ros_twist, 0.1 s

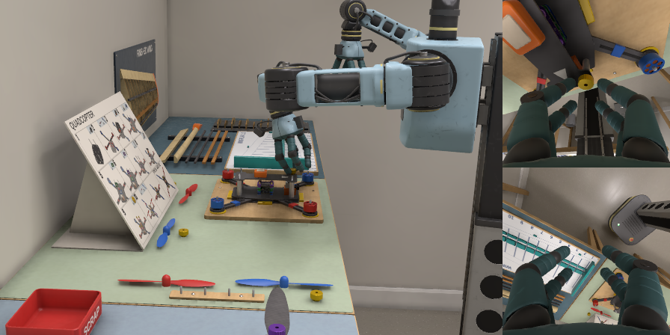R 326 -424 254, 0 0 -100, -70 71 0, 42, tips 19 -29 131, 19 29 131, -19 29 131, -19 -29 131. L 381 -37 89, -35 6 -93, -18 -98 0, 28, tips 18 22 131, 19 -22 131, -19 -21 131, -19 21 131. Base. Camera 9 1534 509, 29 -92 -26, -95 -31 2

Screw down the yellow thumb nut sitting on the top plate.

right_twist: {linear: {x: 0.000, y: 0.000, z: 0.000}, angular: {x: 0.00, y: 0.00, z: 0.00}}
right_gripper: {position: 0.042}
right_thumb: {thumb_x: 0.000, thumb_y: 0.000, thumb_z: 0.000}
right_index: {index_x: 0.000, index_y: 0.000, index_z: 0.000}
right_middle: {middle_x: 0.000, middle_y: 0.000, middle_z: 0.000}
right_ring: {ring_x: 0.000, ring_y: 0.000, ring_z: 0.000}
left_twist: {linear: {x: 0.006, y: -0.038, z: -0.007}, angular: {x: 0.03, y: -0.01, z: 2.12}}
left_gripper: {position: 0.028}
left_thumb: {thumb_x: 0.000, thumb_y: 0.000, thumb_z: 0.000}
left_index: {index_x: 0.000, index_y: 0.000, index_z: 0.000}
left_middle: {middle_x: 0.000, middle_y: 0.000, middle_z: 0.000}
left_ring: {ring_x: 0.000, ring_y: 0.000, ring_z: 0.000}
cmd_vel: {linear: {x: 0.000, y: 0.000}, angular: {z: 0.00}}
